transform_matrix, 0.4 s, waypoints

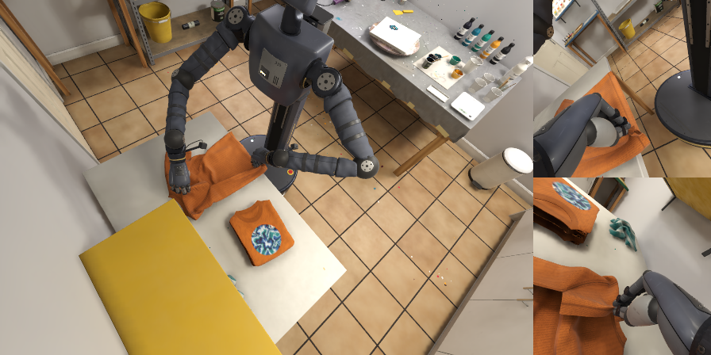R 642 32 78, 13 7 -99, 57 81 14, 0, tips 16 40 125, 23 51 126, 7 50 126, -12 47 122, -27 49 110. L 300 156 41, 0 -1 -100, 13 99 -1, 0, tips 13 -47 123, 21 -53 126, 2 -50 127, -12 -47 122, -28 -49 110. Base. Camera 812 458 1040, -42 -21 -89, -65 75 13
right matrix: -0.814 0.565 0.132 0.642 0.577 0.814 0.073 0.032 -0.066 0.135 -0.989 0.078; gripper: 0.000; thumb: 0.016 0.040 0.125; index: 0.023 0.051 0.126; middle: 0.007 0.050 0.126; ring: -0.012 0.047 0.122; little: -0.027 0.049 0.110
left matrix: -0.991 0.132 0.000 0.300 0.132 0.991 -0.010 0.156 -0.001 -0.010 -1.000 0.041; gripper: 0.000; thumb: 0.013 -0.047 0.123; index: 0.021 -0.053 0.126; middle: 0.002 -0.050 0.127; ring: -0.012 -0.047 0.122; little: -0.028 -0.049 0.110
base: 0.000 0.000 0.000

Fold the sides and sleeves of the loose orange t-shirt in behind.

right matrix: -0.791 0.608 0.070 0.639 0.612 0.788 0.067 0.013 -0.014 0.096 -0.995 0.048; thumb: 0.020 0.080 0.102; index: 0.018 0.026 0.114; middle: 0.005 0.038 0.119
left matrix: -0.991 0.133 0.000 0.297 0.133 0.991 -0.015 0.144 -0.002 -0.015 -1.000 0.033; thumb: 0.021 -0.081 0.102; index: 0.019 -0.027 0.114; middle: 0.005 -0.036 0.119; ring: -0.012 -0.048 0.122
